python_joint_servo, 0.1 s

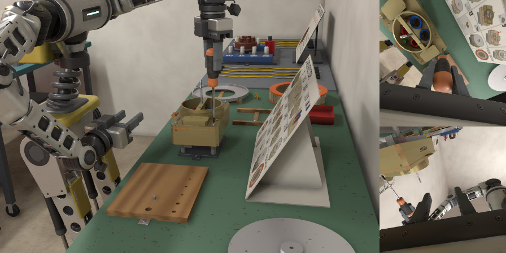R joints 62 75 -126 113 -150 -60 8, 268 -158 151, 25 96 15, -97 25 -1, 48. L joints 105 -7 -97 56 -73 91 -74, 482 -84 280, -1 -1 -100, 69 -72 0, 31. Torso joints 471. Base. Camera 694 -1163 529, -24 90 -36, 97 24 -4
right.servo_j([1.080, 1.308, -2.203, 1.972, -2.620, -1.050, 0.145])
right.gripper.move(0.048)
left.servo_j([1.827, -0.131, -1.689, 0.973, -1.266, 1.589, -1.290])
left.gripper.move(0.031)
torso.move(0.471)
base.move(0.000, 0.000, 0.000)

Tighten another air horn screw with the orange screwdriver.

right.servo_j([1.080, 1.308, -2.203, 1.973, -2.620, -1.049, 0.146])
left.servo_j([1.859, -0.130, -1.742, 0.985, -1.212, 1.554, -0.787])
left.gripper.move(0.014)
